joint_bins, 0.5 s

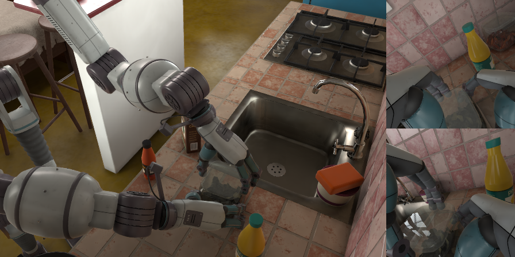R joints 47 -2 -52 54 72 -34 13, 709 318 827, -28 72 -64, 93 37 1, 100, tips 22 -2 154, 30 120 155, 5 116 154. L joints 23 19 -3 100 4 -82 26, 697 350 890, 0 0 -100, -93 -37 0, 95, tips 22 -1 154, 29 -116 155, 6 -116 154. Torso joints 568. Camera 1048 -81 1559, -54 50 -67, 68 73 0

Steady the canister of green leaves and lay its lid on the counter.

128 128 128 129 127 128 129 182 128 128 128 128 128 128 128 128 128 133 129 129 134 130 117 127 172 128 128 128 128 128 128 128 128 128 128
